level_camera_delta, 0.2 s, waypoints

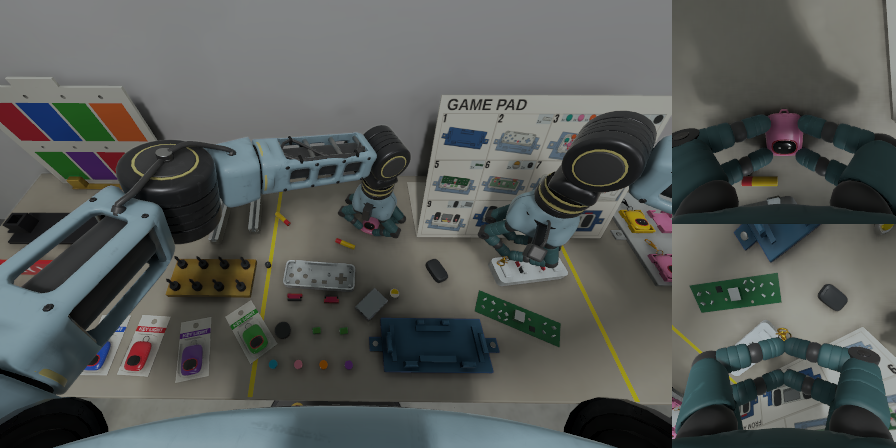R 295 437 239, 0 100 0, -84 0 54, 0, tips 18 -6 109, 19 7 109, -19 6 109, -19 -6 109. L 76 545 356, 0 100 0, 90 1 -44, 22, tips 19 19 107, 19 -19 107, -19 -19 106, -19 19 107. Base. Head 0 56. Camera 1319, 0 83 56, 100 0 0

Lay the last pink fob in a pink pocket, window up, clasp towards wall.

R481500509503501506500t500502499i500496498m500496498r500504498 L500485499500500501485t500492495i500514491m500513491r500486491 E500500
